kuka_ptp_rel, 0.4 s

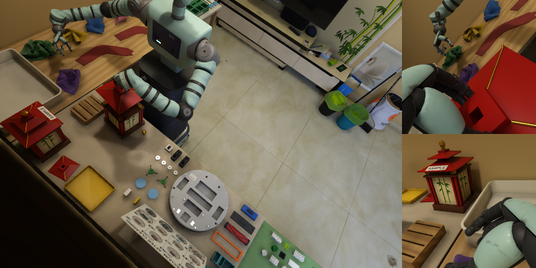R joints -4 55 15 68 144 -91 5, 358 -492 208, -4 81 -58, 100 5 0, 27, tips 13 12 104, 13 67 105, 5 37 62. L joints 57 29 -40 104 116 -100 7, 377 -15 336, -7 -2 -100, 13 99 -3, 47, tips 15 -6 104, 17 -66 106, 3 -66 106. Torso joints 354. Base. Camera 893 617 1320, -51 -15 -85, -59 77 22

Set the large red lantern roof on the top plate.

R: PTP_REL {A1 0.13, A2 -0.01, A3 -0.05, A4 -0.26, A5 0.06, A6 -0.13, A7 -0.07}
R: GRIP(27.0)
L: PTP_REL {A1 -0.55, A2 -0.92, A3 -0.60, A4 -1.11, A5 -0.28, A6 0.09, A7 -1.83}
L: GRIP(32.1)
